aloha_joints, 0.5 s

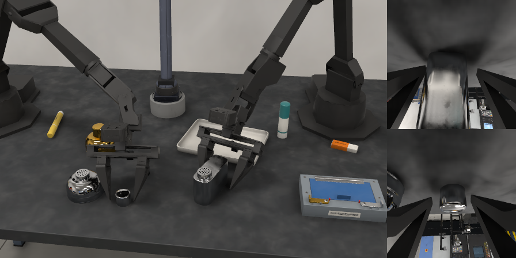R joints 62 34 90 -50 48 95, 406 -61 20, 64 -1 -77, 2 100 0, 50. L joints 59 14 129 -97 22 120, 349 139 18, 62 -32 -72, 46 89 1, 66. Camera 1107 123 602, -86 -4 -52, -4 100 -2
[1.022, 0.249, 2.249, -1.692, 0.376, 2.101, 1.00, 1.086, 0.589, 1.572, -0.867, 0.843, 1.661, 0.76]

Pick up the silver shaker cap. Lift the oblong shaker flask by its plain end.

[1.022, 0.251, 2.246, -1.700, 0.376, 2.107, 0.88, 1.087, 0.591, 1.572, -0.875, 0.839, 1.674, 0.64]
